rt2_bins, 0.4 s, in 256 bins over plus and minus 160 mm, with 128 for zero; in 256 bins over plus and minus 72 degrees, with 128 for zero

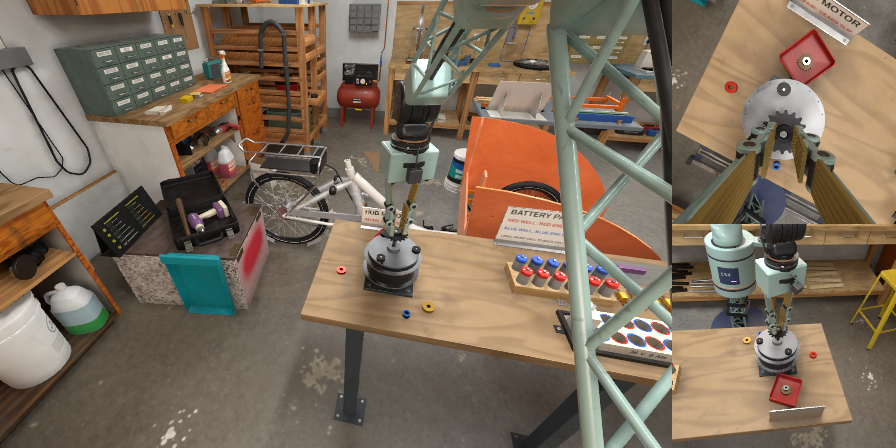R 760 325 209, 0 0 -100, 52 -85 0, 25. Base. Camera 60 241 732, 74 29 -60, 36 -93 0

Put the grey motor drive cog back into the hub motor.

0 127 128 100 128 128 128 255 128 128 128
